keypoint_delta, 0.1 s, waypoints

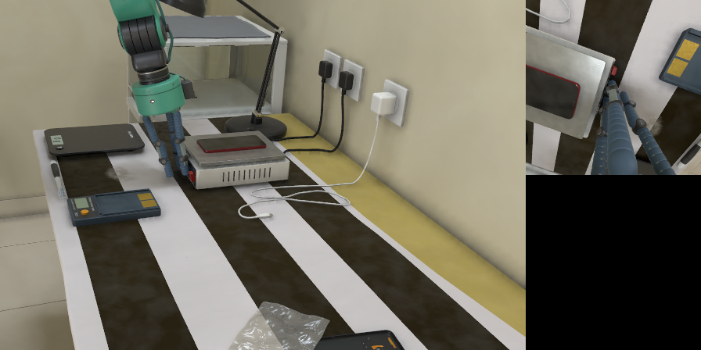R -147 542 1221, 25 97 -2, -10 1 -99, 26. Camera 1242, 3 41 91, 100 -7 0

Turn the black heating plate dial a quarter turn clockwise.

R506502470489487549489506561
